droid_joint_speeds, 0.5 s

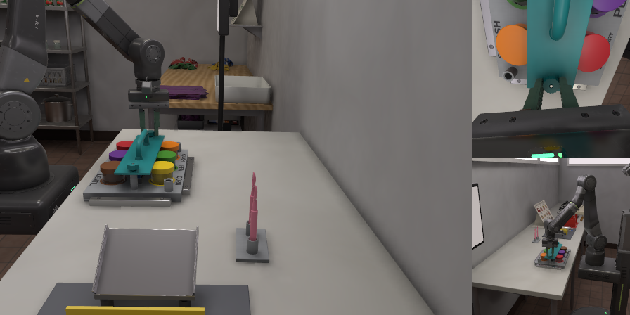R joints -38 22 111 0 47 116, 370 161 945, 0 0 -100, -98 -20 0, 26. Torso joints 453. Base. Camera 558 -971 1268, 6 94 -33, 100 -5 4

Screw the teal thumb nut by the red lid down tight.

[-0.01, 0.00, 0.00, -0.02, 0.00, 1.07, 0.85, 0.000, 0.000, 0.000, 0.000]
